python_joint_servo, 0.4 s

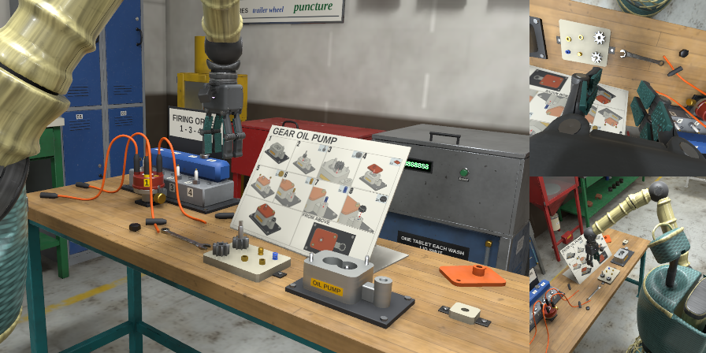R joints 150 13 36 112 -34 -55 46, 634 -26 237, 0 0 -100, -5 100 0, 60. Torso joints 545. Camera -68 -946 447, 66 72 -23, 74 -67 3
arm.servo_j([2.618, 0.236, 0.629, 1.949, -0.593, -0.957, 0.804])
arm.gripper.move(0.060)
torso.move(0.545)

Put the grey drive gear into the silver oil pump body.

arm.servo_j([2.548, 0.274, 0.538, 2.033, -0.721, -0.821, 0.755])
